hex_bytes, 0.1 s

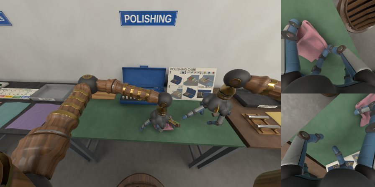R 406 500 341, 0 100 0, -10 0 99, 49, tips 0 -34 179, 146 0 157, 0 34 179, -146 0 158. L 122 627 341, 0 100 0, 11 0 -99, 0, tips 0 9 180, 118 0 176, 0 -9 178, -121 0 175. Base. Camera 1499, 0 66 75, 100 0 0

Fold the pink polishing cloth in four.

800800800800800800BF280080080080080080080080080080080080080C7EF762800800800FF58008008007F3800807800800800800800800800800800
